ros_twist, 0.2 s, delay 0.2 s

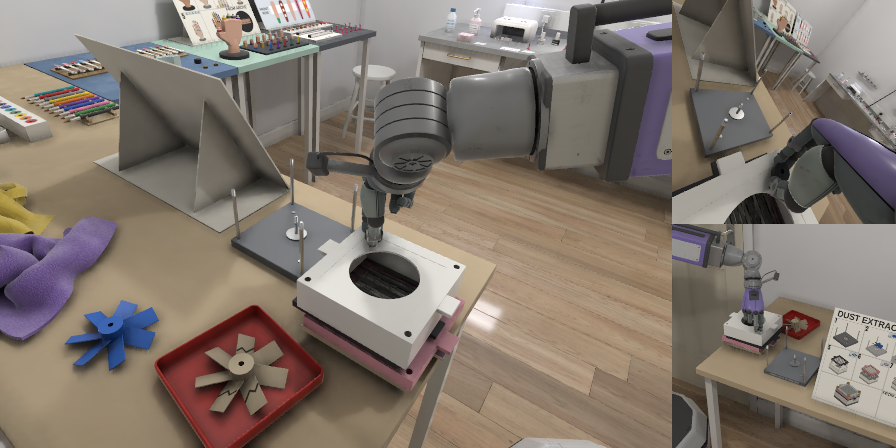R 577 83 873, 0 0 -100, 47 -88 0, 16, tips 15 30 122, 23 59 122, 6 62 122, -8 29 65, -17 31 56. Base. Camera 391 517 1216, 40 -71 -58, -85 -52 5

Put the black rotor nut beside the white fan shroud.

twist: {linear: {x: 0.000, y: 0.000, z: 0.000}, angular: {x: 0.00, y: 0.00, z: 0.00}}
gripper: {position: 0.018}
thumb: {thumb_x: 0.000, thumb_y: -0.033, thumb_z: 0.008}
index: {index_x: 0.000, index_y: 0.015, index_z: 0.003}
middle: {middle_x: 0.000, middle_y: 0.018, middle_z: 0.005}
ring: {ring_x: 0.000, ring_y: 0.000, ring_z: 0.000}
little: {little_x: 0.000, little_y: 0.000, little_z: -0.006}
cmd_vel: {linear: {x: 0.000, y: 0.000}, angular: {z: 0.00}}
